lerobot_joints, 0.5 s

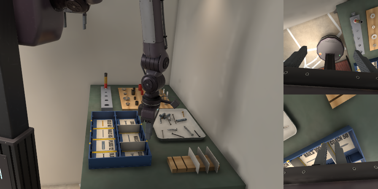R joints 46 121 -127 112 -12 0 -19, 10 -529 94, -1 0 -100, -100 0 1, 18. L joints 122 11 -115 85 -76 33 161, 510 36 396, 0 0 -100, 0 -100 0, 110. Torso joints 917. Base. Camera -765 -666 571, 90 20 -37, 24 -97 6
{"right_j1.pos": 45.7, "right_j2.pos": 121.1, "right_j3.pos": -127.4, "right_j4.pos": 111.5, "right_j5.pos": -12.1, "right_j6.pos": 0.1, "right_j7.pos": -18.8, "right_grip.pos": 16, "left_j1.pos": 122.0, "left_j2.pos": 11.4, "left_j3.pos": -114.5, "left_j4.pos": 84.9, "left_j5.pos": -75.6, "left_j6.pos": 32.7, "left_j7.pos": 160.9, "left_grip.pos": 100, "t1.pos": 916.7, "forward.pos": 0.0, "left.pos": 0.0, "turn_left.pos": 0.0}

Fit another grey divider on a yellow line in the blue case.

{"right_j1.pos": 58.2, "right_j2.pos": 118.4, "right_j3.pos": -129.6, "right_j4.pos": 88.8, "right_j5.pos": -22.0, "right_j6.pos": 15.7, "right_j7.pos": 18.3, "right_grip.pos": 16, "left_j1.pos": 122.0, "left_j2.pos": 11.5, "left_j3.pos": -114.5, "left_j4.pos": 85.1, "left_j5.pos": -75.6, "left_j6.pos": 32.6, "left_j7.pos": 160.8, "left_grip.pos": 100, "t1.pos": 917.1, "forward.pos": 0.0, "left.pos": 0.0, "turn_left.pos": 0.0}
